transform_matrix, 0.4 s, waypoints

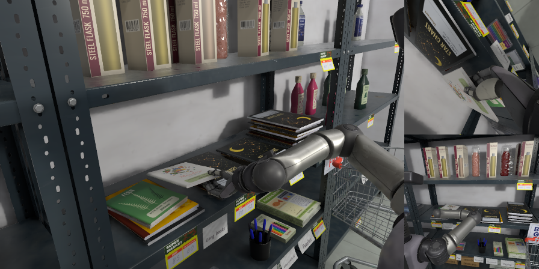R 548 -34 106, 98 -1 18, 18 0 -98, 4, tips 13 39 103, 17 55 104, 3 54 104, -10 52 102. Base. Camera 58 463 459, 68 -66 -32, -70 -71 -5
matrix: -0.006 0.185 0.983 0.548 -1.000 -0.003 -0.005 -0.034 0.002 -0.983 0.185 0.106; gripper: 0.004; thumb: 0.013 0.039 0.103; index: 0.017 0.055 0.104; middle: 0.003 0.054 0.104; ring: -0.010 0.052 0.102
base: 0.000 0.000 0.000

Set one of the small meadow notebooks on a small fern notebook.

matrix: 0.001 0.166 0.986 0.524 -1.000 -0.002 0.001 0.068 0.002 -0.986 0.166 0.101; gripper: 0.000; thumb: 0.013 0.055 0.095; index: 0.018 0.047 0.102; middle: 0.004 0.048 0.103; ring: -0.010 0.050 0.101
